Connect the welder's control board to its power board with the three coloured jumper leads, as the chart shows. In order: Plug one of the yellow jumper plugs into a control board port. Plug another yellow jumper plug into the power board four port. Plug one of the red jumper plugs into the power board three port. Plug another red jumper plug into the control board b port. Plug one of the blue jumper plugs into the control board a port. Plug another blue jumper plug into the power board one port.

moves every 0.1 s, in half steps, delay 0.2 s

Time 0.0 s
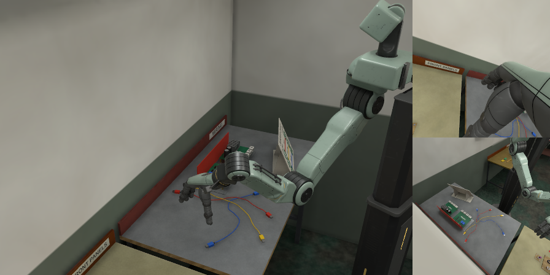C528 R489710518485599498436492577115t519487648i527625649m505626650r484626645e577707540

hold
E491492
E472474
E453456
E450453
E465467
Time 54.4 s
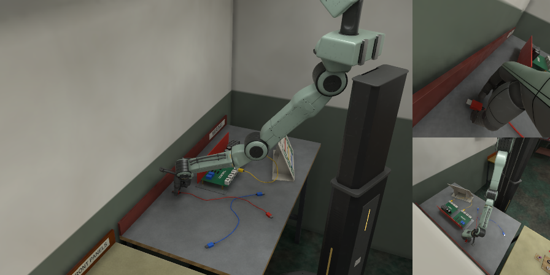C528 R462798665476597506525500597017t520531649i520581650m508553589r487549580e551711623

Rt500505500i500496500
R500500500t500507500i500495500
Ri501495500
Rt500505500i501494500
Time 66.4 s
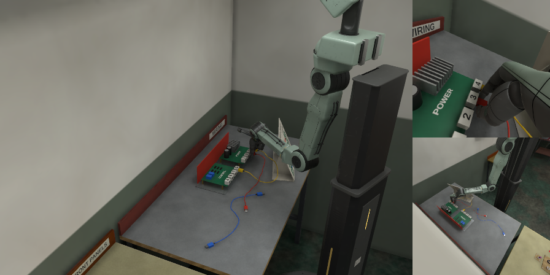C528 R563789742479597512549500587002t514546646i520580651m509554575r487552567e608733632

Rt501497500i500501499m500499502r500499502
Rt502495501i500497499m500499507r500498506
Rt503495502i500496500r500497508
R499500498t503495502m499500507r500498508
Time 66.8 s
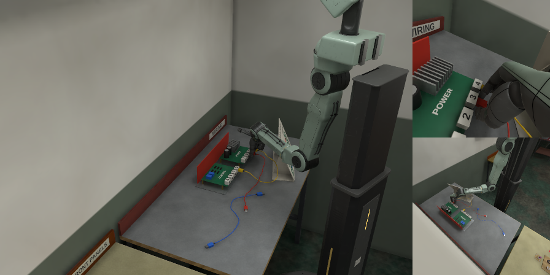C528 R563789742479597512549500587007t515542646i520582651m509554576r487551568e608733632

Rm499501505r500499506
Ri500498499r500500503
R498498501t501498500m500500503
R497486500t502494500i500501499m500500502r500500501
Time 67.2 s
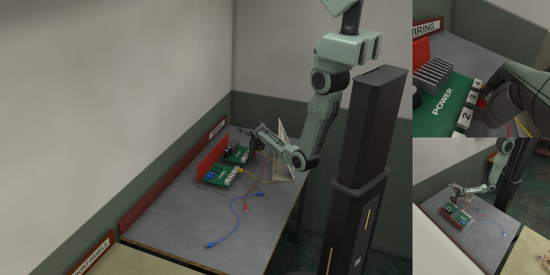C528 R563789742479597512549500587011t518536648i520580651m508553584r487548577e608733632

R497470497i500502499m500500502
R497454487500498500500t503494501i500502500m500500502
R492448475500494500500
R487456464500482500500t501500500m500499501
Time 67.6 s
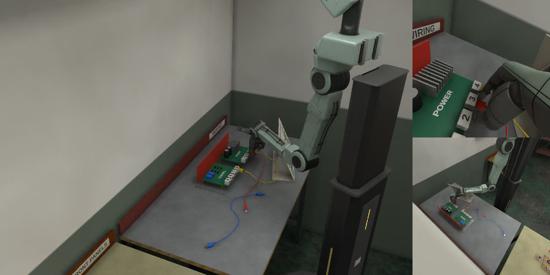C528 R563786742479597512549500587016t518532648i520580650m508553587r487548579e608733632

R484468453500470500500t500502499m500499501
R483480446500466503500
R483488446500464503500t499501500
R483494449500464503500
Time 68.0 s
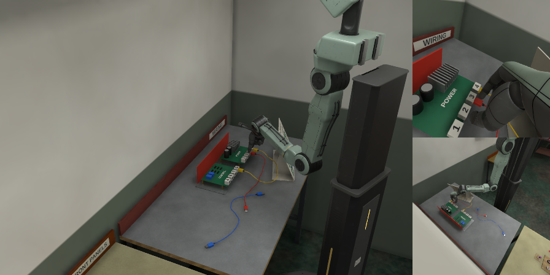C528 R561776734477597510537500593018t520530649i520582650m508553589r487548579e611734626

R482498452500464503500
R484500453500464503500
R485500455500464503500
R485500455498464501500
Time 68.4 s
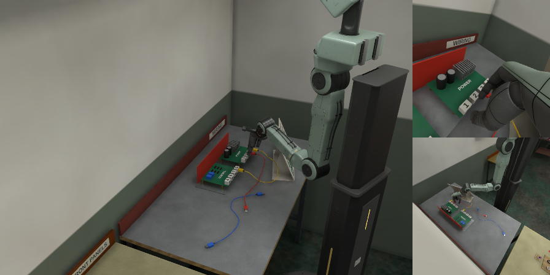C528 R556774722474597503511500599017t520531649i520582650m508552590r487548579e617735617

R486500456498464501500
R485502458498466504500
R485502458498466504500
R485500458498464501500
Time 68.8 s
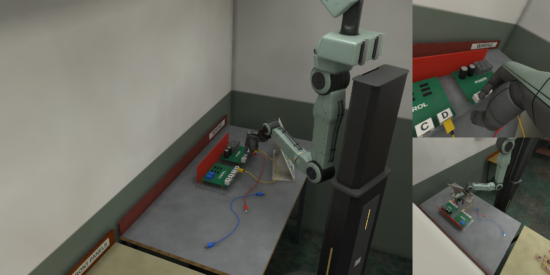C528 R553774711473596496483500598017t520531649i520582650m508552590r487548579e620735611

R485500458498464501500
R485500458497464503500
R485500458497464503500
R486502459497464503500
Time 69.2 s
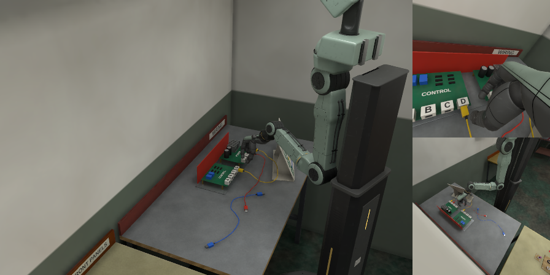C528 R550774701474596488457500590017t520531649i520582650m508552590r487548579e621735608

R485502458497464503500
R483500459498466501500
R483500459498466501500
R484500456497464503500
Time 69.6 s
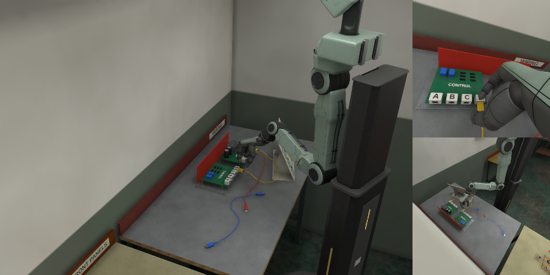C528 R546775692477595480433500574017t520531649i520582650m508552590r487548579e621735608

R482500455497464503500
R482500455497464500500
R482502455497464500500
R482502452496464501500
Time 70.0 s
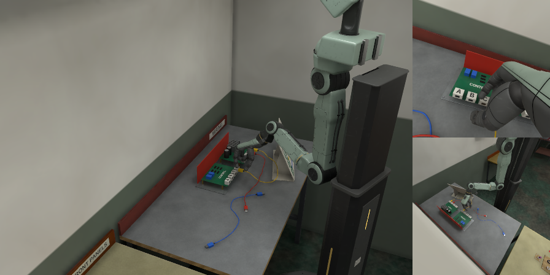C528 R543774681483595474416499554017t520531649i520582650m508552590r487548579e621735609

R480500449496466501500
R481500450498468501500
R484500453498470501500
R483500459497474500500
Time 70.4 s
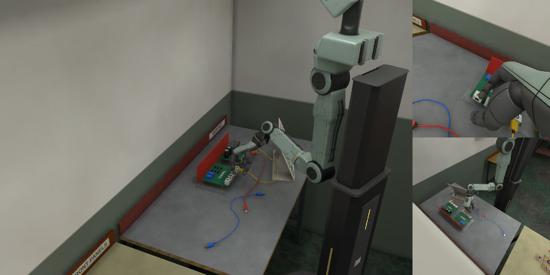C528 R539775670491594468404500528017t520531649i520582650m508552590r487548579e620735612

R486500465497480500500
R489500472497484500500
R492500478498490501500
R495500488498494501500
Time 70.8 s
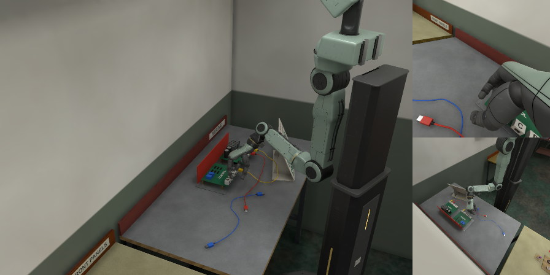C528 R536775661497594466400500508017t520531649i520582650m508552590r487548579e619735614

hold
R500500500500500500500
hold
B499500500
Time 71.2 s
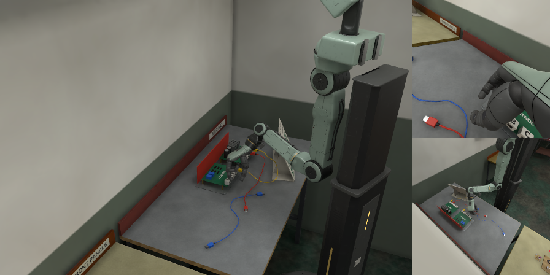C528 R534775658499594466400500503017t520531649i520582650m508552590r487548579e618735615

B491500500
B478500500
B465500500
B459500500
B460500500
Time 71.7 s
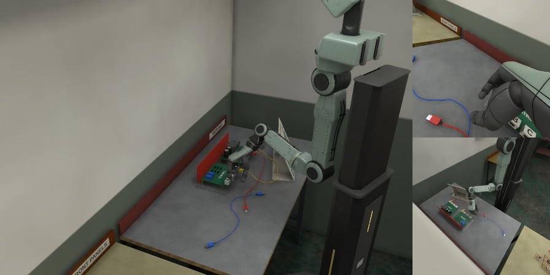C528 R537775655499594465400500503017t520531649i520582650m508552590r487548579e621735611

B469500500
B482500500
hold
hold
